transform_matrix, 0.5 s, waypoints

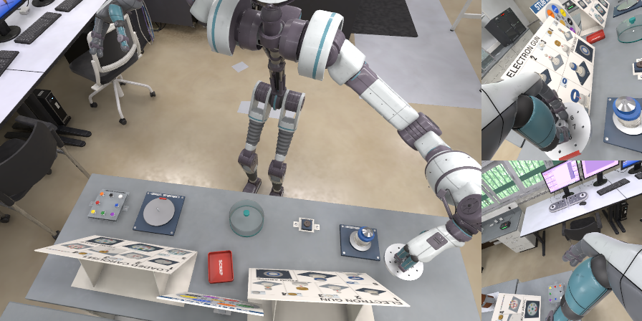R 507 -363 594, 73 23 -64, 1 -94 -33, 119, tips 21 -14 152, 30 130 154, 6 130 155. L 582 677 173, 2 -1 -100, -82 57 -2, 13, tips 21 -43 152, 31 -76 154, 6 -78 154. Camera 1058 344 1104, -53 -26 -81, -42 91 -2
right matrix: 0.679 0.013 0.734 0.507 -0.235 -0.944 0.234 -0.363 0.695 -0.331 -0.638 0.594; gripper: 0.119; thumb: 0.021 -0.014 0.152; index: 0.030 0.130 0.154; middle: 0.006 0.130 0.155
left matrix: -0.572 -0.820 0.020 0.582 -0.820 0.572 -0.009 0.677 -0.005 -0.022 -1.000 0.173; gripper: 0.013; thumb: 0.021 -0.043 0.152; index: 0.031 -0.076 0.154; middle: 0.006 -0.078 0.154

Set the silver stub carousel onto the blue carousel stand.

right matrix: 0.680 0.013 0.733 0.507 -0.234 -0.944 0.234 -0.363 0.695 -0.331 -0.638 0.593
left matrix: -0.423 -0.906 0.019 0.586 -0.906 0.423 -0.009 0.515 0.000 -0.021 -1.000 0.226; gripper: 0.000; thumb: 0.022 -0.056 0.148; index: 0.030 -0.069 0.151; middle: 0.006 -0.072 0.152
